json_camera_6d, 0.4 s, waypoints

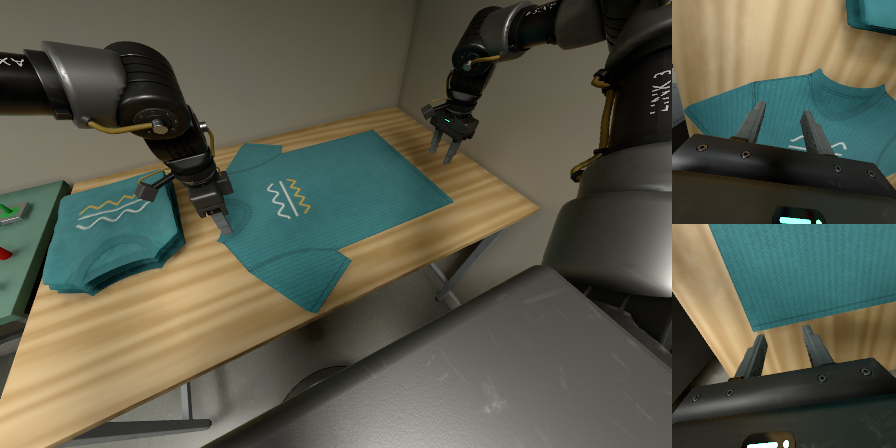R 306 -204 682, 0 64 77, -43 -70 57, 50. L -251 -9 523, 0 64 77, -43 -70 58, 50. Base. Head -25 51. Camera 1333, 0 -63 -77
{"right": {"position": [0.306, -0.204, 0.682], "rotation": [-0.903, 0.332, -0.274, -0.430, -0.696, 0.575], "gripper": 0.050}, "left": {"position": [-0.251, -0.009, 0.523], "rotation": [-0.903, 0.329, -0.277, -0.430, -0.696, 0.575], "gripper": 0.050}, "base": [0.000, 0.000, 0.000], "head": [-0.434, 0.884]}

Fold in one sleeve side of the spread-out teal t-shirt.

{"right": {"position": [0.309, -0.153, 0.787], "rotation": [-0.899, 0.340, -0.276, -0.438, -0.697, 0.568], "gripper": 0.050}, "left": {"position": [-0.252, 0.061, 0.612], "rotation": [-0.899, 0.335, -0.282, -0.438, -0.693, 0.573], "gripper": 0.050}, "base": [0.000, 0.000, 0.000], "head": [-0.434, 0.884]}
